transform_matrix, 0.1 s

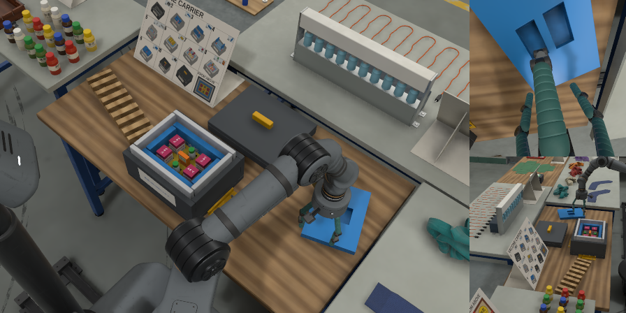R 619 -10 41, 0 0 -100, 59 -81 0, 104. Base. Camera -89 -248 1345, 45 38 -81, 65 -76 2
matrix: 0.808 0.589 0.001 0.619 0.589 -0.808 0.000 -0.010 0.000 0.001 -1.000 0.041; gripper: 0.104
base: 0.000 0.000 0.000

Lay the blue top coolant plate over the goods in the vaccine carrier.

matrix: 0.843 0.538 0.001 0.633 0.538 -0.843 0.000 -0.011 0.000 0.001 -1.000 0.043; gripper: 0.091
